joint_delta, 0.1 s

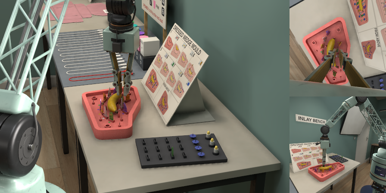R joints 33 41 100 0 39 -1, 695 -437 894, 0 0 -100, -53 -85 0, 14. Torso joints 76. Base. Camera -959 -50 1653, 87 -25 -42, -28 -96 0

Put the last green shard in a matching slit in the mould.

R512474514503513468500 B500500500
